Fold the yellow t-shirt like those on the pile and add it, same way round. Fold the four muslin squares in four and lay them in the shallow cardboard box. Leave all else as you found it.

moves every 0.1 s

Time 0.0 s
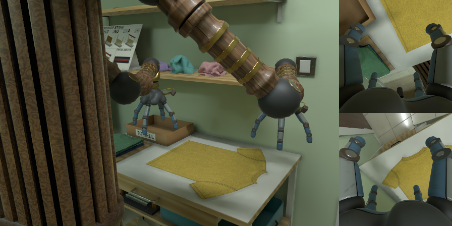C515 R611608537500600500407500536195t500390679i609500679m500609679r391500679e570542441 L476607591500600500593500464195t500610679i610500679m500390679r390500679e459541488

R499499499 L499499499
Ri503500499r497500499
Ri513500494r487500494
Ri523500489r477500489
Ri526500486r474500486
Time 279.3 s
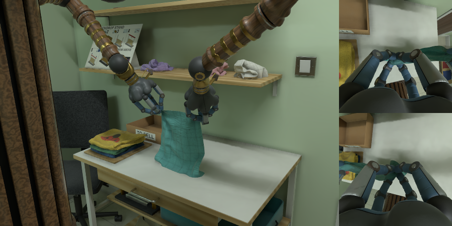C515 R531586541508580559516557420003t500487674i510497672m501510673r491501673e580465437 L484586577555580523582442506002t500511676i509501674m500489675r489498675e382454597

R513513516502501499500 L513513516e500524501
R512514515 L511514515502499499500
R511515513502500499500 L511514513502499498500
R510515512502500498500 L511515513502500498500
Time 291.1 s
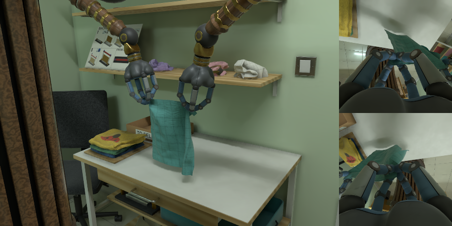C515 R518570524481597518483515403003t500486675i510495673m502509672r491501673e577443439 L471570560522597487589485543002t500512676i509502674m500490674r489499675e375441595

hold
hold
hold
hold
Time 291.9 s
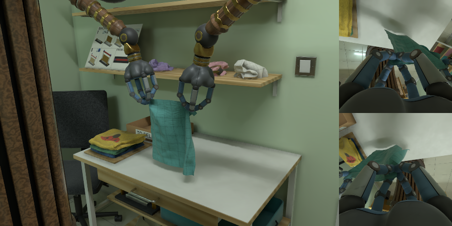C515 R518570524481597518483515403003t500486675i510495673m502509672r491501673e577443439 L471570560522597487589485543002t500512676i509502674m500490674r489499675e375441595

hold
hold
hold
hold
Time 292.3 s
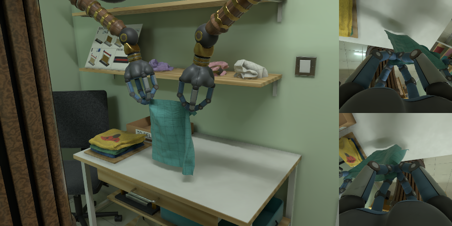C515 R518570524481597518483515403003t500486675i510495673m502509672r491501673e577443439 L471570560522597487589485543002t500512676i509502674m500490674r489499675e375441595

hold
hold
hold
hold
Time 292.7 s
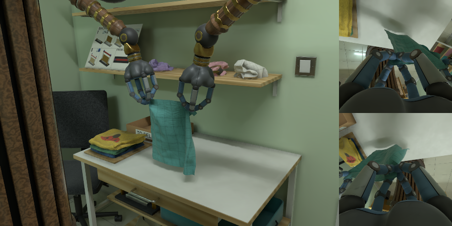C515 R518570524481597518483515403003t500486675i510495673m502509672r491501673e577443439 L471570560522597487589485543002t500512676i509502674m500490674r489499675e375441595

hold
hold
hold
hold
hold
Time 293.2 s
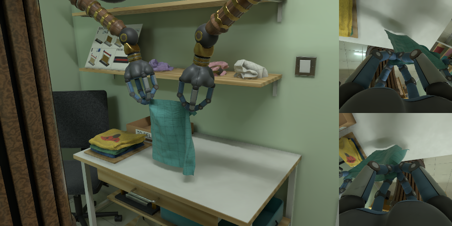C515 R518570524481597518483515403003t500486675i510495673m502509672r491501673e577443439 L471570560522597487589485543002t500512676i509502674m500490674r489499675e375441595

hold
hold
R499500500 L500500499
R500505501499500498500 L501505501501500501500
R502510503498500497500 L502511503502501502500
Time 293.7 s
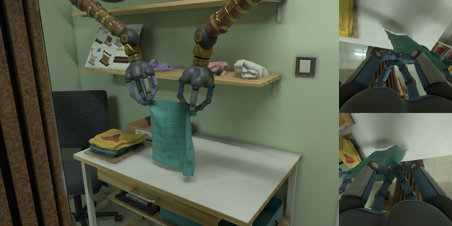C515 R518572525483597517483514403003t500486675i510495673m502509672r491501673e577443440 L472572561521597488589485542002t500512676i509502674m500490674r489499675e376441595

R504516507497499496500 L504516506503502504500
R507521509497498494500 L507520509504502505500
R508522510497498493500e493511528 L508521510505502504500e526511500
R508520511499498494500e493510525 L509520510506502502500e525510499
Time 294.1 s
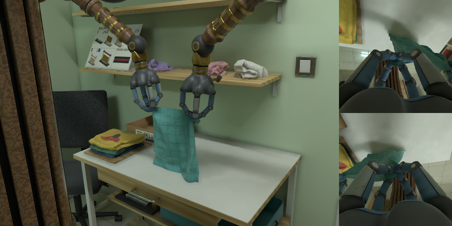C515 R522581529491599512487511402003t500486675i510495672m502509672r491501673e575448450 L475581566515599494592488538002t500512676i509502674m500490674r489499675e385446596

R509517512502498494500 L509518511506502499500
R510516512505498494500 L510516512506502497500
R511516513506497495500 L511515514507503496500
R512515515506497495500 L512516515507503495500
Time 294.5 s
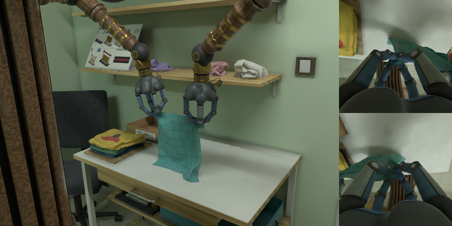C515 R527589536497598519492518402003t500486675i510496672m502509672r491501673e574453455 L480589572519598502592482533002t500512676i509502674m500490675r489499675e391451596

R513515516506497494500 L513515515506503495500
R512515516506497495500 L513515516506503495500e500523502
R513515516506498495500 L512515516507502495500e494531503
R512516515507498494500 L511516515508502495500e496531502
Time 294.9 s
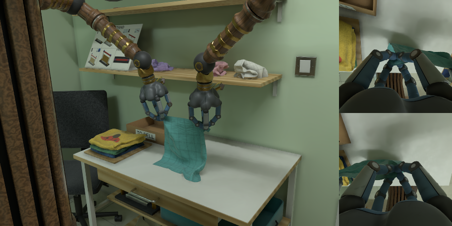C515 R534596544504596527497527404003t500486675i510496672m502509673r491501673e573460457 L486596580526596510592473528002t500512676i509502674m500490675r489498675e391461597

R511516514508497493500e500515502 L511517514509502494500e498529500
R511517513509497492500 L511516514510503493500
R512516514510498491500e501534495 L511515514510503492500
R510518512510498492500e501538492 L511517514510502492500
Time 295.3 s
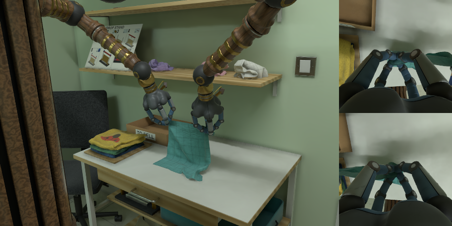C515 R539604551513591540505540408003t500487675i510496672m502509673r491501673e573471457 L492604587535591522590460519002t500511676i509501674m500490675r489498675e389473597

R511517513510497492500e500537491 L511517514510502492500
R511517513509497492500m498479485e498538492 L510517513510502492500
R510516512508498493500 L509516512509502493500
R508513510508498494500 L508514511508502494500
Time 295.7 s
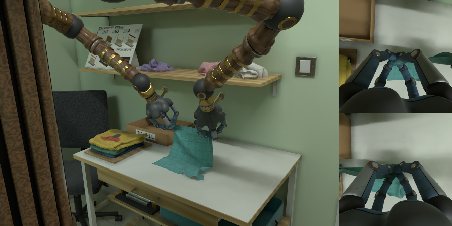C515 R544611558520583551513550414003t500487675i510496672m502510673r491501673e573485453 L497611594545583533586450510002t500511676i509501674m500490675r489498675e386487595

R506510507506499495500 L505510508506502495500
R504506504505500496500 L503506505504501497500
R502502502503500498500 L501503502502500498500
hold
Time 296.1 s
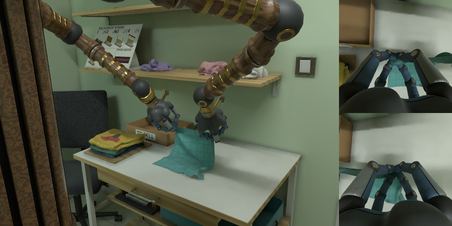C515 R546614560523580556516554417003t500487675i510496672m502510673r491501673e572492451 L499614596548580536584446506002t500511676i509501674m500490675r489498675e385494593

hold
hold
R499500499
L499499499501500500500
hold
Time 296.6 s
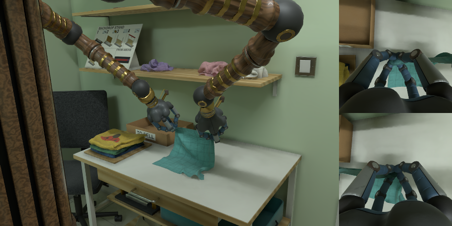C515 R546614560523579556516554417003t500487675i510496672m502510673r491501673e572493451 L499614596548579537584446506002t500511676i509501674m500490675r489498675e385494593

hold
hold
R501500502501499499500 L502500503501500499500
R504501506502499498500 L505500506502501498500
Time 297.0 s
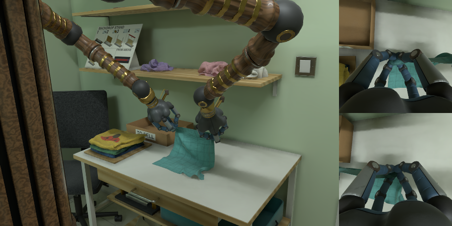C515 R547614561524579557517554418003t500487675i510496672m502510673r491501673e572493451 L499614597549579537584445505002t500511676i509501674m500490675r489498675e385495593

R507502510504499498500 L507501510503501497500
R510502512505499497500 L509502512504501496500
R511502512505499497500 L510503513505501496500
R510503513505499497500 L510502513505501496500
